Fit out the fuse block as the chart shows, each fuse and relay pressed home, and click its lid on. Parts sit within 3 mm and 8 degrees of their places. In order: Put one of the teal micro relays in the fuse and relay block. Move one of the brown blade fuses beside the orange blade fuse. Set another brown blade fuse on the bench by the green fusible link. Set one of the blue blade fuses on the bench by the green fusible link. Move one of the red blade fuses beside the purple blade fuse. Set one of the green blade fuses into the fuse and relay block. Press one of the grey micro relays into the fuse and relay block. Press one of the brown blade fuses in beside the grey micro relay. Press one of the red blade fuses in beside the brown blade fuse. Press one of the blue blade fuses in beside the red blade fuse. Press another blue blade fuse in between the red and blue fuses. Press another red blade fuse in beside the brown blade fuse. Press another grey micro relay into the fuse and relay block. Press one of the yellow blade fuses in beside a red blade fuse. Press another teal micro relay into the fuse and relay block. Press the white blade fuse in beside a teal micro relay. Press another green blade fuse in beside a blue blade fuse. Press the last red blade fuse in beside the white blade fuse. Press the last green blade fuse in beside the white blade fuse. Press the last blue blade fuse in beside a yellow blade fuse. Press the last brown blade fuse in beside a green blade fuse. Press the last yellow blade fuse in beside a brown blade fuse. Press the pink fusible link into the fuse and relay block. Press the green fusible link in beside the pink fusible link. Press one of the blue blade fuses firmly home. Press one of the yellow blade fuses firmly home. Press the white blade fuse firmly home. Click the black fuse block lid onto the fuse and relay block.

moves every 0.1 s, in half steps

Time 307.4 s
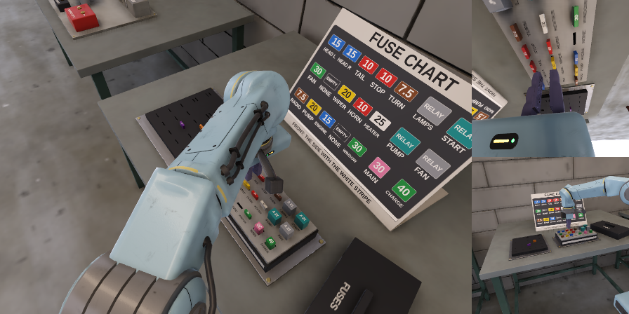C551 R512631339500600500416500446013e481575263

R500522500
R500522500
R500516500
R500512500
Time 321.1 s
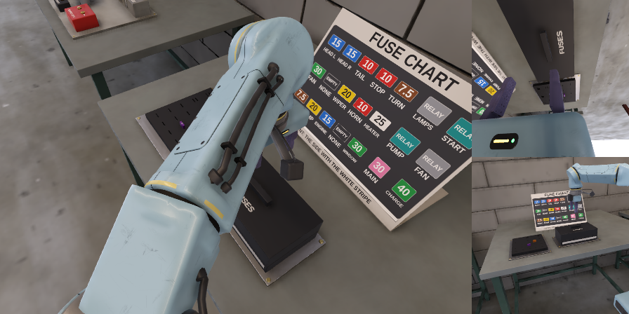C551 R513606329501600500416501445060e482570255

hold
hold
hold
hold
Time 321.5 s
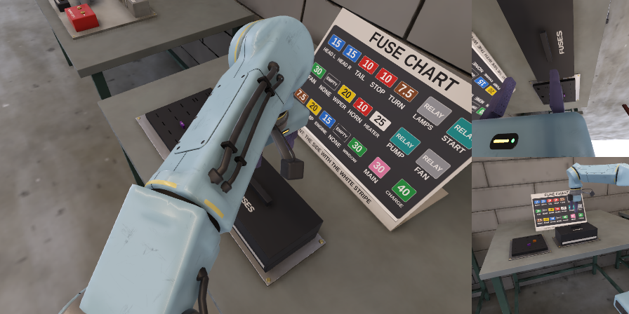C551 R513606329501600500416501445060e482570255

hold
hold
hold
hold
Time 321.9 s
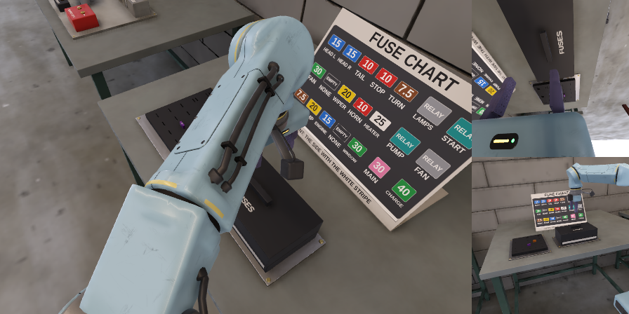C551 R513606329501600500416500445060e482570255

done
